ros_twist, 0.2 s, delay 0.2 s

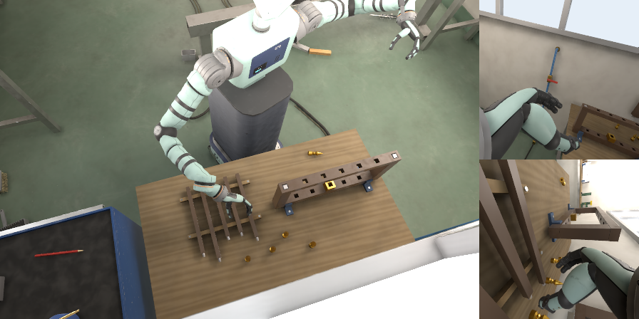R 489 -433 90, 61 -23 -76, 40 91 6, 56, tips 13 5 105, 18 73 105, 3 74 105. L 408 387 384, 22 -84 -50, -97 -26 0, 56, tips 13 -5 104, 18 -74 106, 4 -74 105. Base. Camera 710 -614 1224, -33 26 -91, 60 80 1

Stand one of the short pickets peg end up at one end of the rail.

right_twist: {linear: {x: 0.013, y: -0.017, z: -0.040}, angular: {x: -0.09, y: -0.02, z: 0.07}}
right_gripper: {position: 0.056}
right_thumb: {thumb_x: 0.000, thumb_y: 0.000, thumb_z: 0.000}
right_index: {index_x: 0.000, index_y: 0.000, index_z: 0.000}
right_middle: {middle_x: 0.000, middle_y: 0.000, middle_z: 0.000}
left_twist: {linear: {x: 0.000, y: 0.000, z: 0.000}, angular: {x: 0.00, y: 0.00, z: 0.00}}
left_gripper: {position: 0.056}
left_thumb: {thumb_x: 0.000, thumb_y: 0.000, thumb_z: 0.000}
left_index: {index_x: 0.000, index_y: 0.000, index_z: 0.000}
left_middle: {middle_x: 0.000, middle_y: 0.000, middle_z: 0.000}
cmd_vel: {linear: {x: 0.000, y: 0.000}, angular: {z: 0.00}}
